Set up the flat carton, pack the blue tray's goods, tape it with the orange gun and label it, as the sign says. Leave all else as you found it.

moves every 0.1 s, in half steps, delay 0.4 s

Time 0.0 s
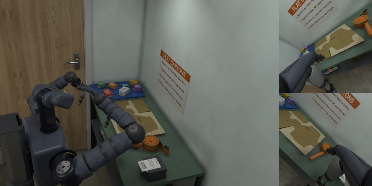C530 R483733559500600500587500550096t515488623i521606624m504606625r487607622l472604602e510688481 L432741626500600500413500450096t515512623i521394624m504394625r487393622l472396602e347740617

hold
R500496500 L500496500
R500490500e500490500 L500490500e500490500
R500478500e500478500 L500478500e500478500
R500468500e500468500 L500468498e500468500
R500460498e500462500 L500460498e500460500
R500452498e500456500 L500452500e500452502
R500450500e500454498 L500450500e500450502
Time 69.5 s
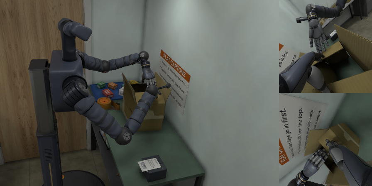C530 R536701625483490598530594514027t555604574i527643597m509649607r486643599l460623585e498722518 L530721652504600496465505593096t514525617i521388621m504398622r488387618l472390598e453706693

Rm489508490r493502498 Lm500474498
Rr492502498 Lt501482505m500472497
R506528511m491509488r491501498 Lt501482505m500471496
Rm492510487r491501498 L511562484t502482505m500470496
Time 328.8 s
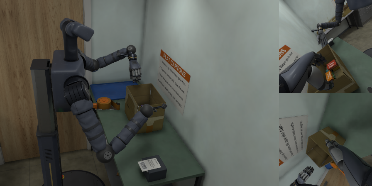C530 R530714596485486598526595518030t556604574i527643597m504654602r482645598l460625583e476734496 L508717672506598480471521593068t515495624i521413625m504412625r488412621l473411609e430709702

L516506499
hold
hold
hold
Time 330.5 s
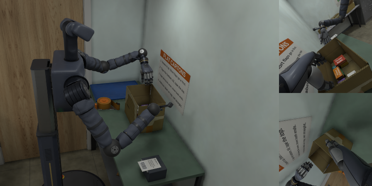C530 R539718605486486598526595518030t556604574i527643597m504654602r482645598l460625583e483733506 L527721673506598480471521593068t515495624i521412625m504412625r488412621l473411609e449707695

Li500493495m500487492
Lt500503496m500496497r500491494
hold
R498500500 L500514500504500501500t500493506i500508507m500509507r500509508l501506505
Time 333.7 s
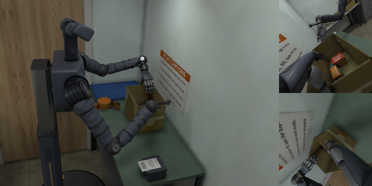C530 R537717613486486598526595517030t556604574i527643597m504654601r482645597l460625583e483734511 L529734668506598480470521593096t515518620i521388621m504388622r488387618l472390598e448713692

R492518530m500497502r500498502 L510518469t502496502
R493522526r501498502 L509520474t502494502
R492524524m501497503r500499501 L508522476500500500500
R492526524m500497504 L508526476502500502500t503493503
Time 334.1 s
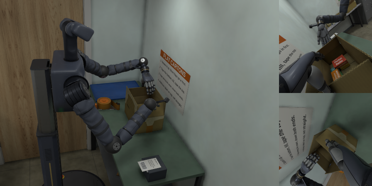C530 R535718617486488598527595516031t556604574i527643597m504655600r482646596l460625583e484734514 L531735662507597478470523593096t514521619i521388621m504388622r488387618l472390598e449715690

R494528522m500497504r500501500 L508530476505500503500
R495530517m498498502 L508534478507500503500t503493503
R494532513m497498502 L506538480513500504500t504492503
R496530509m497500501r499502498 L504542481515500505500t504492503
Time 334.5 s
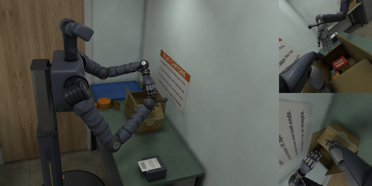C530 R534721621486488598527595515030t556604574i527643597m505655599r483644598l460625583e483735517 L532738657507597478471523593096t514521619i521388621m504388622r488387618l472390598e450717687

R497524507m497501500r498501498e493502495 L505542485518500507500t504492503
R497520507m496503498e498500490 L506544487516500507500t504491503
Rm496502497r497503496 L504544491513500506500
Rm495505494r496504494 L503536495509498504500t504491503
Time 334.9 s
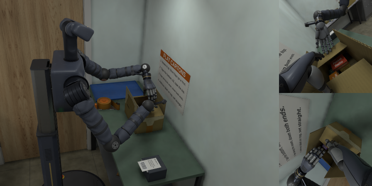C530 R533726624486487598527595516028t556604574i527643597m506651604r484644600l460625583e481737518 L534744653505599485470515594096t514520619i521388621m504388622r488387618l472390598e452718685

R499512504m495506492r496505493 L500524500504498501500
Rm497505495r499504494 Lt503493502
Rm498504496r501503496 L498504498500500500500
Rm498505495 Lt502495501
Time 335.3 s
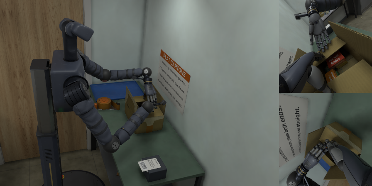C530 R533728625486487598527595516027t556604574i527643597m506648608r484641603l460625583e481736517 L534752650501600498470502595096t515519619i521388621m504387622r488387618l472390598e454718682

R495496495497498494500m498504495 Lm500501500
R484482491490492482500 Lt501498501
R475470489484490472500m499506492r500503497 Lt500499501
R473464489484490469500m501500499 L500506500t500500501
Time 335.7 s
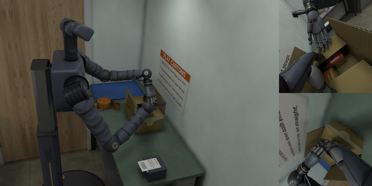C530 R532729625486486598527595518029t556604574i527643597m504651604r482643600l460625583e480737518 L534754650500600500470500595096t517515620i521388621m504387622r488387618l472390598e454719682

R473464489484488469500m502498502r500503497 Lt499501500
R472468491484488469500m502497504r500502497
R472470493484488469500 Lt499502499
R472478493484488469500 Lt498502499m500499500
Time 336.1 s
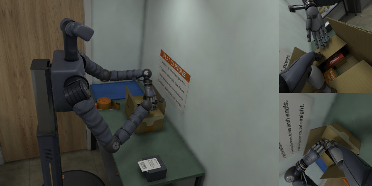C530 R529726624480494598537592513031t556604574i527643597m502656599r483643600l460625583e482735515 L535754650500600500470500595096t517514621i521388621m504388622r488387618l472390598e454719682

R473484495486488468500r500501498 Lt498502499
R469494498486488468500 Lt498502499
R469500500484488469500 Lt498503499
R470502502484488469500 Lt498503499m500498500
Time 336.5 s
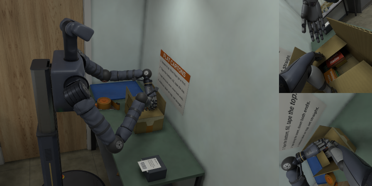C530 R523719622473512596557582506030t556604574i527643597m504654601r483644599l460625583e487732512 L535754650501600500470500595096t517515621i521388621m504389622r488387618l472390598e454719682

R468504502484488469500 Lt498503499
R467504500484488469500 Lt498502499
R467504500486488468500 Lt498502499m500498500
R468504502486488470500
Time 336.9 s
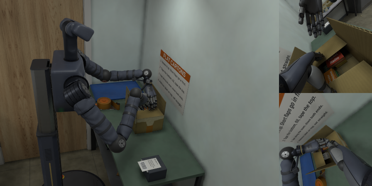C530 R516718621470530591575566504030t556604574i527643597m504654602r483643601l460625583e490729510 L535754650501600500470501595096t516517620i521388621m504389622r488387618l472390598e454719682

R468506502484490471500
R468506502484490469500
R466504503484488469500
R466504503484488469500e516486511
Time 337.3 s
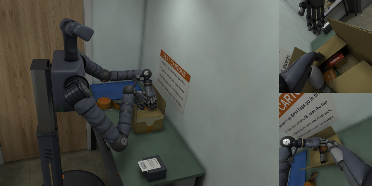C530 R509719620471547583588547504030t556604574i527643597m504654602r483642601l460625583e492727511 L535754650501600500470501595096t515518620i521388621m504388622r488387618l472390598e454719682

R468508502484488469500
R470508504484488469500
R473512509484488469500
R476514513486488468500
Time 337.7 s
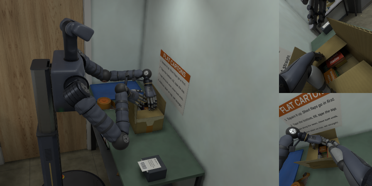C530 R502721620478563575596526507030t556604574i527643597m504654602r483642601l460625583e494726513 L535754650501600500470501595096t515519620i521388621m504388622r488387618l472390598e454719682

R479518516486488470500
R482520522484488471500
R485524525484490469500e512488538
R487526529484490469500 Lt499500500
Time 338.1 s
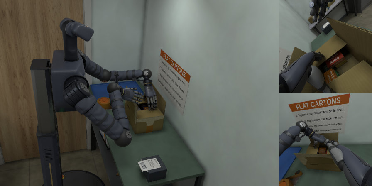C530 R496723621488575565599503514030t556604574i527643597m504654602r483642601l460625583e496724517 L535754650501600500470501595096t515519619i521388621m504387622r488387618l472390598e454719682

R492528530484488469500
R492530532484488469500
R492530532486488468500
R492530532486490468500
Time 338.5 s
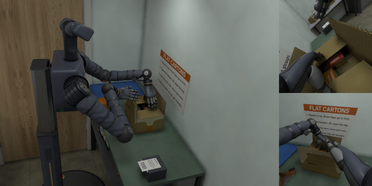C530 R492728625502583555596482523030t556604574i527643597m504654602r483642601l460625583e498722523 L535754650501600500470501595096t515519619i521388621m504387622r488387618l472390598e454719682

R492532532484490469500e504488542
R492532532484488469500
R492532532484488469500
R492530532484488471500
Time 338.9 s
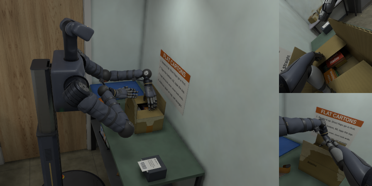C530 R490734631518587546586463535030t556604574i527643597m504654602r483642601l460625583e499720532 L535754650501600500470500595096t515518620i521388621m504387622r488387618l472390598e454719682

R492522524489492476500
R496512511496496489500
hold
Lm500500501
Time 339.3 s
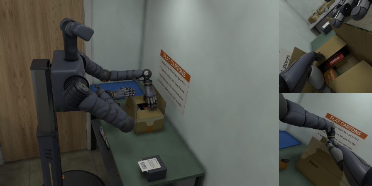C530 R489741638536585538572449547030t556604574i527643597m504654602r483642601l460625583e499718540 L535754650501600500470500595096t515518620i521388621m504387622r488387618l472390598e454719682

R502500500
R502506500
R502518498
R501526496e499504496 Lm500500499
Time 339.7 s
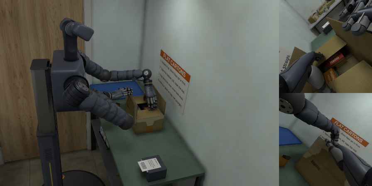C530 R488744641544583535564444552030t556604574i527643597m504654602r483642601l460625583e498718544 L535754650501600500470500595096t515518620i521388621m504387622r488387618l472390598e454719682

R502528498r499502497 Lt499500500
R506526501i500500501 Lt500499500
R515522503r499500500l500499501
R528522507r499499501l500499501
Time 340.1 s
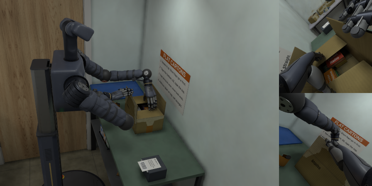C530 R489746641543583535565444552030t556604574i527643597m504654602r483642601l460625583e498719544 L535754650501600500470501595096t515518620i521388621m504387623r488387618l472390598e454719682

R539522511i500499501r499499501l500498502
R547526513i500498502r499498502l500497504e509490494 Lm501501501
R550532515r499497502l501496505e509488496
R552538514i500496504r499497503l501495505e507492495 L501494504t501500500
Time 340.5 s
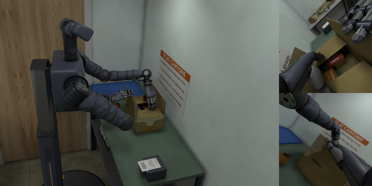C530 R489748641545581536563442551031t556604574i527646594m504654601r483648594l460626581e498719543 L534754650501600500470500595096t515518619i521388621m503387621r488387618l472390598e454719682

R549544513i500495506m501498502r499496503l501494507e503498495 L500472502
R534540510r499496503l501495506 L502464502
R515528503r499496503l501493508 L500478502
Ri500495505r499498501l501495505
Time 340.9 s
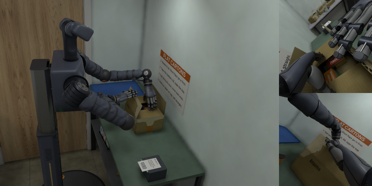C530 R498750644546581537563441551032t556604574i527646593m504655601r482648593l459626581e500717543 L534754650501600500470501595096t515518619i521388621m504387622r488387618l472390598e454719682

Rr499499499l501495506
Ri499498502m500501499r500500498
R500510498r500500498 L502480502500492500500t500493504i500508504m500509503r500508503l500507505
R502514500r500502496 L501442504500478500500t500490505i500512505m500512503r500512503l500509506
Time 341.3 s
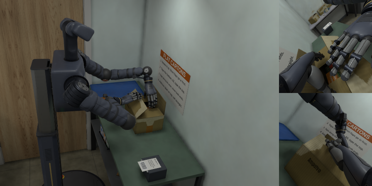C530 R506756646545582536563442552029t556604574i527643597m505653603r482646596l460624584e500716542 L534749650500600500470500595096t515518619i521388621m504388622r488387618l472390598e454717683

R502516500499502504500i499500501r500502496 L500416508500466500500t500489504i500512504m500512502l500511507
Ri499499501r500503494 L498414509500464500500t500489502i500510502r500508501l500509505
R504512501i500499501r500503494 L500428512500464500500t500492501i500505500m500505500r500506501l500503502
R511518502497500507500i500499501r500503494 L503448518500464500500t499497500i500504500m499504500r500505500l500503501
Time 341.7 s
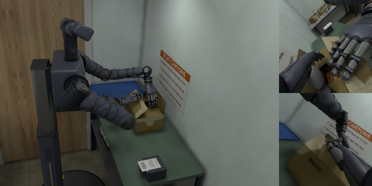C530 R506756646545582536563443552029t556604574i527641599m505653602r481646597l460622586e500716542 L534747650500600500468500595096t515517620i521389622m504390623r488389619l472391599e454717683

R515524501496500509500r500503493 L507466525500464502500t499498500i500499500m499501500
R517530503494500511500i500500501r501501498l500497503 L508480529498464500500t500493500i500502500m500502500
R519536504492500512500r501500500 L508488531500464500500t500498500i500501500
R519542504492500512500i499500500r500499501e499500506 L508494533500464500500t500494501i500504500m500503500
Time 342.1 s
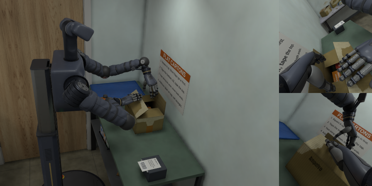C530 R506757646545582535564443552029t556604574i526642598m505654601r481647594l460622586e500717543 L534730652500600500445500583086t516503625i521404626m505402625r488401621l472403606e453713688

R515544503492500512500i499497503e497500507 L510498533500464500500t500503499i500500499m500501500
R510544500492502514500i499495504e495504505 L508500533500464500500
R506540499494502511500i500500499r500502498e495504505 L508498533500464500500t500504499i500498500
R506532499496500509500i500501497r500502498l499500500e496504503 L511498535500464500500t500502500
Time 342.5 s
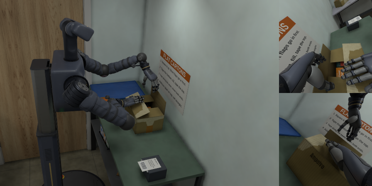C530 R509763646541586532566448554030t556604574i527643597m505654601r482647595l461622586e499717543 L535725658500600500424500565078t515498625i521406626m504405625r488404621l473408608e450712690

R506530497493500507500t499500500i500500499r500502497l499500500 L511500535500464502500
R506528497t499500501i500499499 L513502534500464502500
Rt499500502i500498500r500501498l500499501 L513500536500464500500
Ri500495503r500499500 L511500537500464500500
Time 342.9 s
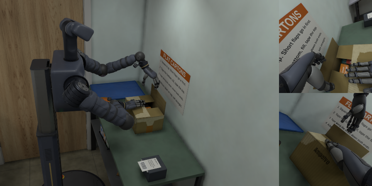C530 R510770647536589529569454555030t556604574i527643598m505654601r482645598l460621587e499718544 L537724665500600500409500542080t515500624i521406625m504406625r488404621l473408608e448712692

Rt500499502i501496502r500500499 L511506535500466500500
Rt500499503i501498500r501500500 L510514533500466500500
R509528496 L505530524500472502500
Rt499498503i501498501 L498550511
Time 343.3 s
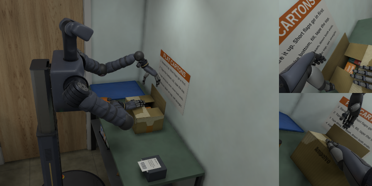C530 R510770647536589529569454556029t555605573i526645596m505654601r482646597l460623585e498718544 L538723672500600500401500516081t515501624i521405626m504406625r488404621l473408608e447712692

R509530496t500498503i501498502r502500499l501499502 L486552501502498500500
Rt499498504i501498503r502500499l502498502 L472530493502500498500
Rr501500499 L464514491501500496500
R507530497i500498503r501499499l501498502 L459514490499500494500
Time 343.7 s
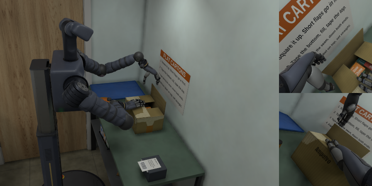C530 R510770647535589529569454556029t556604573i526643594m505654601r481646597l459623585e498718544 L539725678500600499400500492081t515501624i521405626m504406625r488404621l473408608e446714692

Rr501500498l501498503 L460524492498500492500
Ri500498504r501501497 L462534491500500492500i501504500
Rt498498504r500502496 L466542490501500494500i501506501
Rr500502495 L470550492501500496500i501508501m500503501
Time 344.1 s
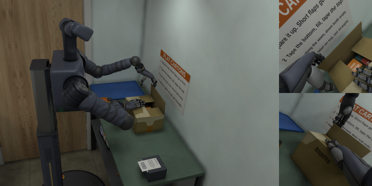C530 R510770647535589530569454555029t556604573i527643595m505654601r483646597l460623585e498718544 L533732677502600501401502490082t515501624i521403625m504406625r488404621l473408608e438718693

Ri500497504r500503494 L476554494499502496500i501508501
Rt498498504r500503494 L483552497499502496500i500509501m500503501
Rt497499504i499497505r500504492l500498502 L490542500500500498500
Rr500504493 L496528503
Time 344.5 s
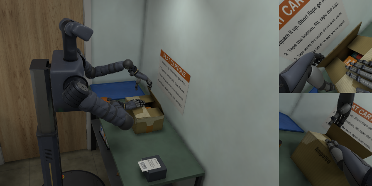C530 R510770647535589530569454555030t556604574i527644595m505654601r482646597l460623585e498718544 L525736674510599501401510490084t515501624i521401624m504403625r488404621l473408608e425721694

Rt497499505r500501498 L503518504i500505501m500501500
Rt499498505i500497504r499499501l501497503 Li500504502
hold
Ri502497504 Li499503501m500499500
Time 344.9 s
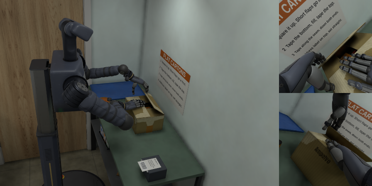C530 R510770647535589530569454555030t555604574i527644596m505654601r483647595l460623585e498718544 L521744673516599502402516490080t515501624i521406625m504406626r488404621l473408608e416724693

Rt501498503r500500499
Rt500497504r499500500l501498503
Rt500497505i502497503 Li499502500
R511530496t501497504r499500499 L505518505500500498500i499501500
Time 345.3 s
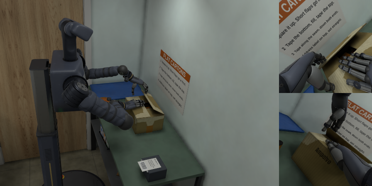C530 R509770647535589530569454555030t554604575i525644597m505654601r483646597l460622585e498718544 L520744673517599501402517490080t515501624i522407626m504407626r488404621l473407608e415724693

R511526496i502497502 L505528507502500489500
R512524498t500497504r499500498l501498502 L503536507503500483500
R512520500i502497503 L505538507500500482500i500501501
R512512500t500498503i501496504l500499501 L505532507500498488500
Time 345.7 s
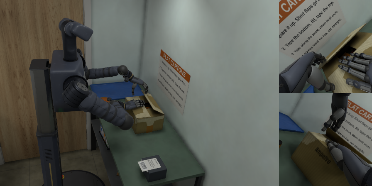C530 R510770647535589530569454556030t555604575i526644597m505654601r483645598l460623586e498718544 L520744672517599501402517490080t515501624i521407626m504406626r488404621l473407608e415724693

R510502500i501497503r498501497
R506496499i500497503r498502495l499500500 L505526505500500502500
R500494498i500498502r498503494l499501499 Li500504500
R478494494i499499502r500503495e502498500 L503528504501500504500t500497501
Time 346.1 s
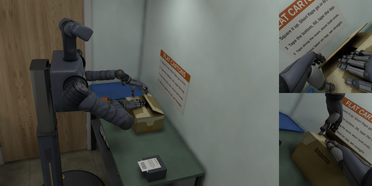C530 R510770647535589529569454556030t556603576i528643597m505654601r483644599l461622586e499718544 L521748673531595502405531491082t515502624i521404626m504405625r488404621l473407608e408726690

R450494485t499502498i499500501r501500501e495506497 L501528504501498506500t499497501i500504500
R451494487498500502500t500502497i499502499r501498504l500500499e493508497 L500530502500498512500t499497501
R476494494t500502497i499502497r501498503 L498532502498500519500t499497500
R498494500 L498534502497500525500i500505501m500501500
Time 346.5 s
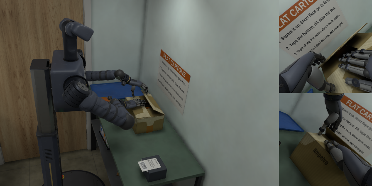C530 R510768646534590527570457556031t556602578i528641599m505654601r481646595l460622586e499717544 L521748673531595502405531491084t516503624i521404625m504405625r488404621l473407608e407727690

R505492503i500501498 L496534501497500527500t500501500
R520494508i500501499 L496534501499500529500t500503500
R544498518 L498534500498500529500t500506500
R563506522e512484508 L498532502498500523500t500509499i499502500
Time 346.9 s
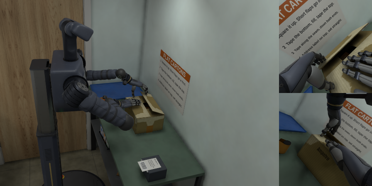C530 R502766644533591527571457557029t556604575i527642598m505654601r482645598l460622585e499718543 L520749673522597502403522490078t515498625i521405625m504405625r488404621l473407608e410726691

R570516523e510484510 Lt501511499i499501500
R553526512e503494506 L494526501t501512498i499500500
R528530499498500502500 Lt501513498i500499500m499500500
R511526492 Lt501511498
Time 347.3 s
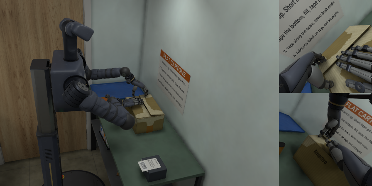C530 R508765646533591526571458557030t556604575i527643597m505654601r482645597l460622585e500717543 L520751673504600500401504490072t514493625i521408626m504405625r488404621l473407608e418724692

Rm499498502 Lt500510499i500498500
Ri499498502r499498502l500499501
Ri499498503m498497504r499498503 Li500498500m500501501
hold
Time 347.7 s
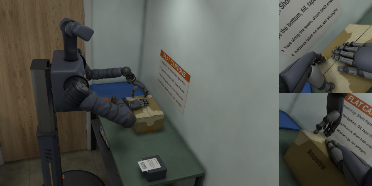C530 R517769648533591526570458557031t556604575i528645595m506655600r483646596l460623585e501715544 L520752673501600500400501490078t515500624i521408626m504405625r488404621l473407608e420724692

Ri498498503m498496504r498497503 L489498506498498500500t500500501
Ri498497503m497497504r498498502l499500501 L474464513498494498500t500492502i500502500m500502501
Ri498498503m497496504 L456438513500484490500t500484502i500505500m500504500
Ri498497503m497496505r498497503 L435438500501474484500t501477501i500509501m500505500
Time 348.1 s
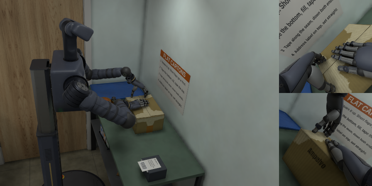C530 R517770647533590527570457557031t556604574i528645595m506655600r483646596l461622585e501715544 L519752673502600500401502490085t515506624i521406626m504405625r488404621l473407608e420724692

Ri498497504m498497503r499497504 L429452491501470484500t501476500i500511501m500506500
Rm498496505l500501500 L441464491505470483500t500509498i500495499m500497500
L462486495509468484500
Rt500499502i499497503m498495505r499497503 L481510498512468488500
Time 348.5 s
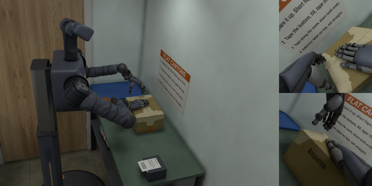C530 R517769648534590528570457557030t556604574i527645596m505655601r482646596l460623585e501715544 L512743675507600500402507482073t515496626i521409626m504407625r488404621l473406608e414722695

Ri499496504l500501498 L484532499515468491500
Ri499497503l500501499 L476548501513466493500t500502500
Rt501498502 L459556500509466494500
Rl500502498 L447556498507464497500
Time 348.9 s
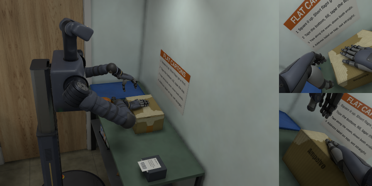C530 R517769648534590528569456557030t555604574i527644596m504654601r482645597l460623586e501715544 L501737673519598508410521461076t515497625i521407625m504406625r488404621l473406607e401723693

Rt500499502l500502497 L435552499506464497500
L426546498502464498500
L420544497500462498500
Rm498496505l499501498 L416540498500462498500e435498448
